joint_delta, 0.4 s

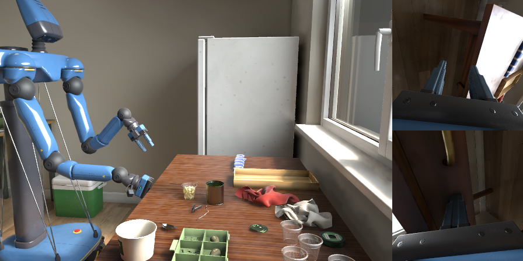R joints -2 15 73 1 -22 -91, 729 -191 672, 91 4 -41, -41 -2 -91, 0. L joints -12 9 126 -7 -100 -82, 548 144 819, 59 0 -81, 81 -1 59, 44. Torso joints 488. Base. Camera 1115 -1539 1215, -17 97 -17, 99 17 0

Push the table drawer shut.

R502519471501512499503 L500502496500501500500 B500500500
